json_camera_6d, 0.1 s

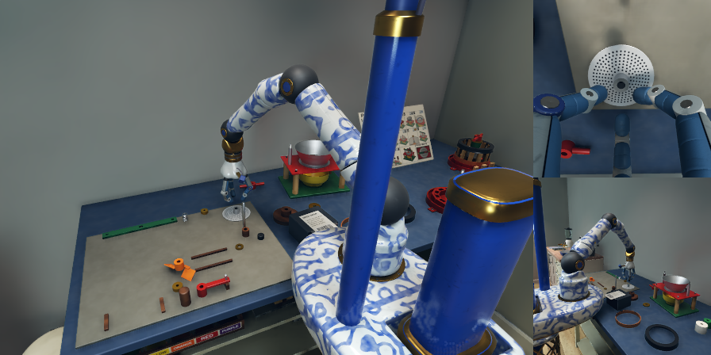R -113 69 1170, -1 88 47, -99 -7 11, 32, tips 0 -27 146, 19 11 145, -19 11 145. Base. Camera 686, 0 -88 -47
{"arm": {"position": [-0.113, 0.069, 1.170], "rotation": [-0.132, 0.461, -0.878, -0.991, -0.067, 0.114], "gripper": 0.032, "thumb": [0.000, -0.027, 0.146], "index": [0.019, 0.011, 0.145], "middle": [-0.019, 0.011, 0.145]}, "base": [0.000, 0.000, 0.000]}

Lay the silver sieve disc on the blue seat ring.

{"arm": {"position": [-0.113, 0.069, 1.170], "rotation": [-0.131, 0.461, -0.878, -0.991, -0.067, 0.113], "gripper": 0.038, "thumb": [0.000, -0.027, 0.147], "index": [0.024, 0.013, 0.146], "middle": [-0.024, 0.013, 0.146]}, "base": [0.000, 0.000, 0.000]}
